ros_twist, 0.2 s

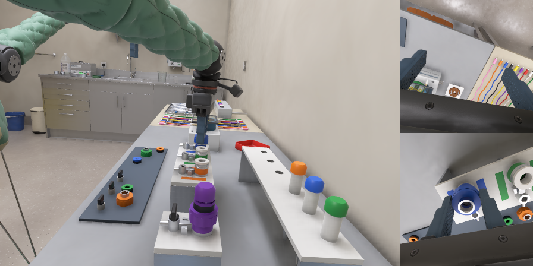R 803 -151 152, 0 0 -100, -28 -96 0, 37. L 556 416 368, 0 0 -100, 0 100 0, 110. Base. Camera 701 -782 335, 15 95 -26, 99 -13 7

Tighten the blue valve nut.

right_twist: {linear: {x: 0.000, y: -0.001, z: -0.002}, angular: {x: -0.01, y: -0.01, z: -1.96}}
right_gripper: {position: 0.000}
left_twist: {linear: {x: 0.000, y: 0.000, z: 0.000}, angular: {x: 0.00, y: 0.00, z: 0.00}}
left_gripper: {position: 0.110}
cmd_vel: {linear: {x: 0.000, y: 0.000}, angular: {z: 0.00}}
